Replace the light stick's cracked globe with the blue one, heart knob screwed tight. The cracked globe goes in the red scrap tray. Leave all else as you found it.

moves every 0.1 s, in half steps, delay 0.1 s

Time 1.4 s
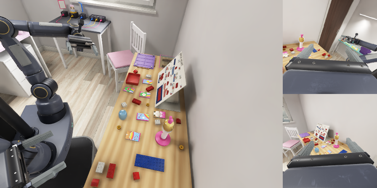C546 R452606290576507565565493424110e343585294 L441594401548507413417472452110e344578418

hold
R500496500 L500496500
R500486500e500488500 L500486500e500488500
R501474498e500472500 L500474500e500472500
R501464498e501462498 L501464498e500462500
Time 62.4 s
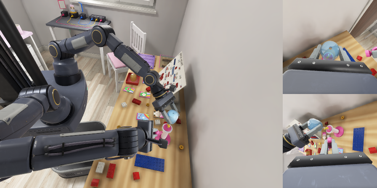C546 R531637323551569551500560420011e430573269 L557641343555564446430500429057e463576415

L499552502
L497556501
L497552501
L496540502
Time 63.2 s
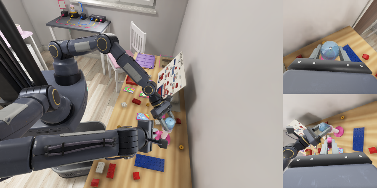C546 R531637323551569551500560420011e430573269 L557658343555564446430500428057e467585415

hold
L497502501
L497506501
L498508503
L498508503
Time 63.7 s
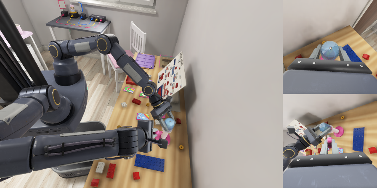C546 R531637323551569551500560420011e430573269 L557659343555564446430500429057e467585414

L496510502
L497510501
L499506502
hold
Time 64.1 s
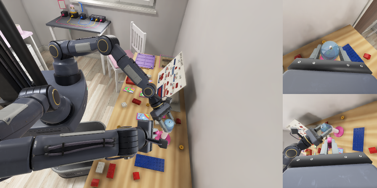C546 R531637323551569551500560420011e430573269 L557661343555563446430500429057e468587415

L499498502
L496498502
hold
hold
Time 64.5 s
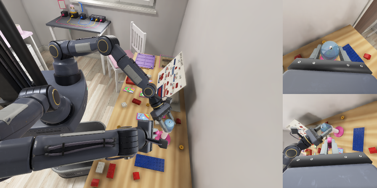C546 R532637323551569551500560420011e430573269 L557661343555564446430500429057e468587414

hold
L499498502
L499498502500500500519
hold
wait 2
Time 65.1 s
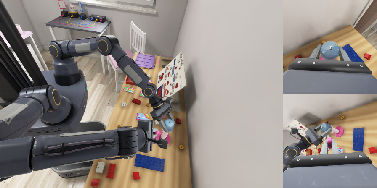C546 R531637323551569551500560420011e430573269 L557661343555564446430500429057e468587414

hold
hold
L496498502
R503498509493496503500 L494512506498500496500
R514500519482492505500e540494516 L490530508493500493500
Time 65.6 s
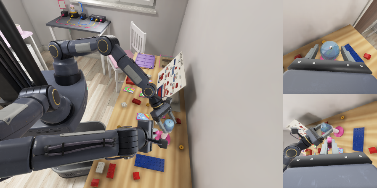C546 R531637323551569551500560420011e430573269 L557661343555564446430500429076e468587414

R529502533471486512500e567494529 L491554511489500488500
R538504544460480517500e594494547 L491574506485500483491
R543502547456478519500e606492564 L499578497483500482500
R545498548454474523500e614500578 L508576488482500484484
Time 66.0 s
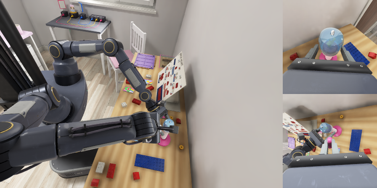C546 R537638329539583541504543410011e444572276 L556673344560555442430500429076e473598425

R543498547456472524500 L516558486485498486500
R542498549459472526500 L514542490490498489500
R542504549461472527500 L507524493494500494500
R541510548464470527500e603556617
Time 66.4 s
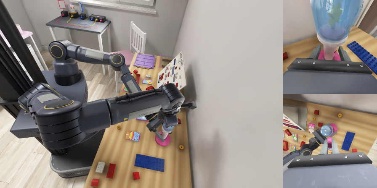C546 R549638340513598514521511403011e474576301 L559687341566542437431500428060e475628431

R525522535476480518500e569558581 L497498501
R506536516490492508500e533540533 L497496501498500499460
R498528503 L496496500500500500460
L496498500500500500460
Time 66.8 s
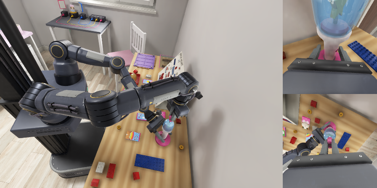C546 R554643346500600500532499405011e483584311 L559688341566541437431500428060e474629432

R498500503500500500500 L497498501500500500460
L498498503500500500463
hold
hold
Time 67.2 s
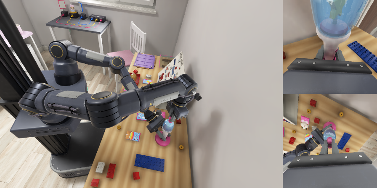C546 R554645346500600499532499405011e484584311 L559688341566541437431500428033e474629432

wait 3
R497500501
R497502501
R497504501
R497504501
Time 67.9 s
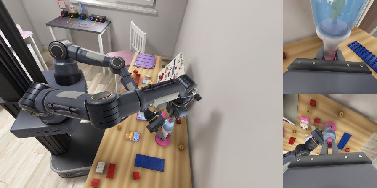C546 R554645346500600500532500405011e484584311 L559688341566541437431500428033e474629432

R497504501
R496504502
hold
hold
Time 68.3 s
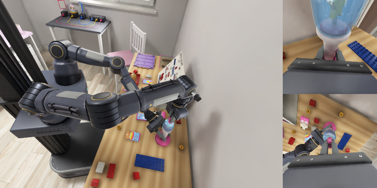C546 R554646346501600500532499405011e484585311 L559688341566541437431500428033e474629432

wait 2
R499502502
R498502503
hold
R495502504
hold
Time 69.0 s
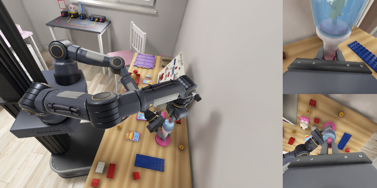C546 R554646346500600499532499405011e484585311 L559688341566541437431500428033e474629432

R493502503
hold
R496496500
hold
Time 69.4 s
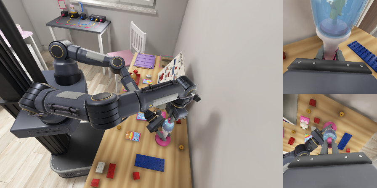C546 R554647346501600500532500405011e483585311 L559688341566541437431500428033e474629432

R497496498
hold
R499496497
hold
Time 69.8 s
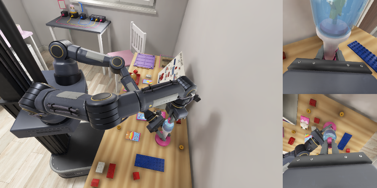C546 R554647346500600500532500405011e483585311 L559688341566541437431500428033e474628431

hold
R500496500
hold
R499496502
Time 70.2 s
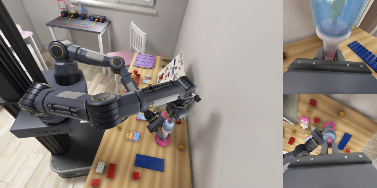C546 R554647346500600500532500405011e484585311 L559688341566541437431500428033e474628431

hold
R497498501
hold
hold
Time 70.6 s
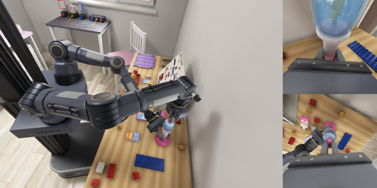C546 R554647346500600500532500405011e484585311 L559688341566541437431500428033e474628431

hold
R497498501500544500500
R497498501500588500500
R497498501500606500500e503498507
R499500502500606500500
